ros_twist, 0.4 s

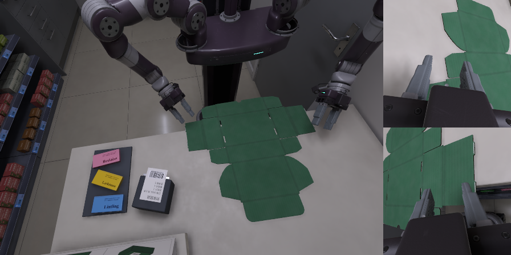R 304 -258 928, 63 48 -60, 15 -84 -52, 45. L 451 246 955, 68 -47 -56, -30 -88 37, 45. Base. Camera 752 -236 1605, -50 -1 -87, 13 99 -9

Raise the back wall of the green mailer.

right_twist: {linear: {x: -0.103, y: 0.065, z: -0.091}, angular: {x: 1.54, y: 0.57, z: 0.60}}
right_gripper: {position: 0.034}
left_twist: {linear: {x: 0.086, y: -0.060, z: 0.005}, angular: {x: -0.55, y: 0.95, z: -1.15}}
left_gripper: {position: 0.049}
cmd_vel: {linear: {x: 0.000, y: 0.000}, angular: {z: 0.000}}
